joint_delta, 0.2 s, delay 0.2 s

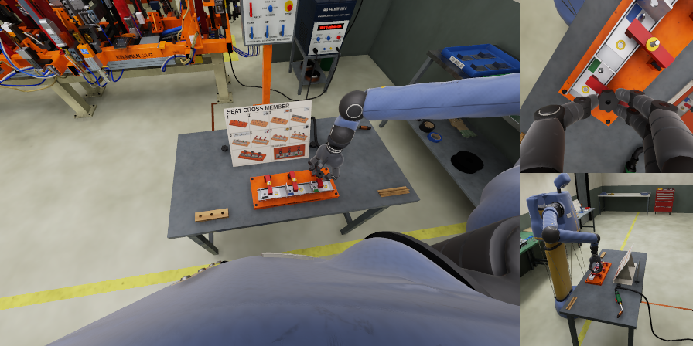R joints 86 62 -112 125 -70 -16 115, 534 -358 105, -1 0 -100, 81 59 0, 24, tips 0 -23 176, 15 24 177, -15 23 177. Torso joints 862. Base. Head -8 58. Camera 124 -19 843, 52 -7 -85, -14 -99 0

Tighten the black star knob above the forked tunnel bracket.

R482503524501491498928485t500518493i500487495m500485495 B500500500
